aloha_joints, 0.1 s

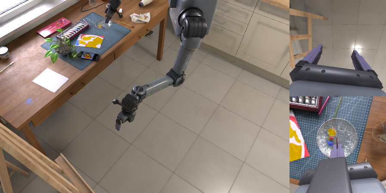R joints 7 49 -3 70 -49 -36 71, 496 -591 57, 39 -15 -91, -35 -94 0, 4. L joints 4 -1 31 101 21 -98 76, 413 459 92, 15 -2 -99, -79 -60 -11, 94. Torso joints 485. Base. Camera 429 1268 1344, -10 -62 -78, -99 11 3
[0.077, -0.014, 0.538, 1.762, 0.362, -1.708, 1.321, 1.00, 0.126, 0.854, -0.053, 1.220, -0.848, -0.629, 1.246, 0.04, 0.485, 0.000, 0.000, 0.000]

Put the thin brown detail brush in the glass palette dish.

[0.077, -0.014, 0.539, 1.762, 0.362, -1.708, 1.321, 1.00, 0.131, 0.841, -0.071, 1.192, -0.809, -0.617, 1.216, 0.00, 0.486, 0.000, 0.000, 0.000]
